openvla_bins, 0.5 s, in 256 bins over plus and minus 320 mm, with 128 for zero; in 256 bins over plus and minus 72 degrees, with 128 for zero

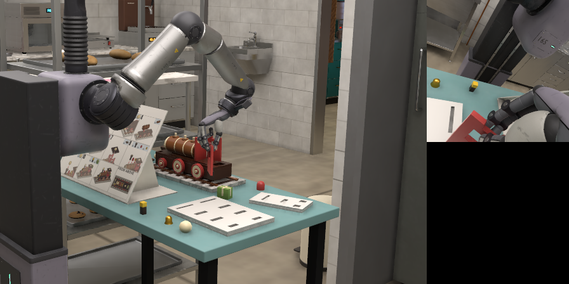R -9 15 1906, -2 100 -3, -99 -2 -13, 2, tips 13 31 105, 20 45 106, 6 46 105, -9 36 47. Base. Camera 615, 2 -97 -22

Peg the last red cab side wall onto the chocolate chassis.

129 121 128 128 110 124 0 128 128 128 128 128 128 128 128 128 128 128 128 128 128 128
